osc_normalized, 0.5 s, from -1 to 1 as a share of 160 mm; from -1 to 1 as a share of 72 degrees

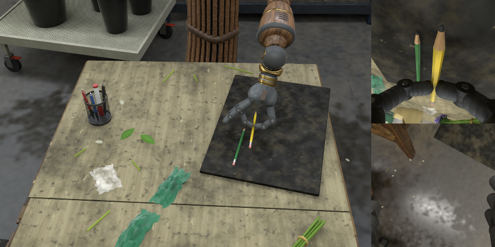R 691 -248 1110, 19 30 -93, 95 -31 9, 126, tips 0 -75 145, 23 74 147, 0 74 147, -23 74 147. L 461 819 936, 54 19 -82, -57 80 -19, 2, tips 0 12 129, 23 -90 138, 0 -7 130, -23 -91 138. Camera 1283 1515 1927, -46 -58 -67, -76 64 -4

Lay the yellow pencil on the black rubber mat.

[0.003, 0.001, -0.002, 0.000, 0.000, 0.000, -1.00, 0.000, 0.000, 0.000, 0.000, 0.000, 0.000, 0.000, 0.000, 0.000, 0.000, 0.000, 0.000, -0.066, 0.067, -0.194, 0.000, 0.000, 0.000, 0.99, 0.000, 0.000, 0.000, 0.000, 0.000, 0.000, 0.000, 0.000, 0.000, 0.000, 0.000, 0.000]
